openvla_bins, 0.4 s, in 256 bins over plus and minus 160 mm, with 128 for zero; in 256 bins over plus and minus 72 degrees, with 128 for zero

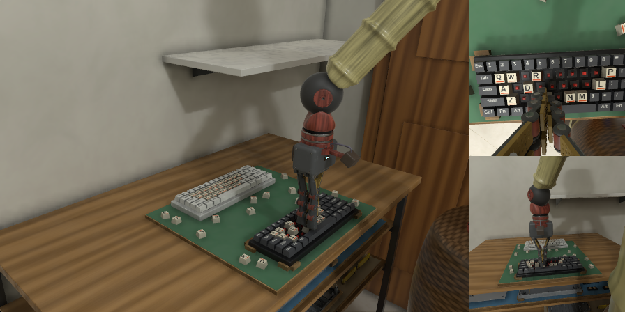R 163 137 880, -2 93 37, 67 -26 69, 0. Camera 512, 2 -93 -37

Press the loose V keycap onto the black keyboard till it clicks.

129 139 132 128 128 128 1
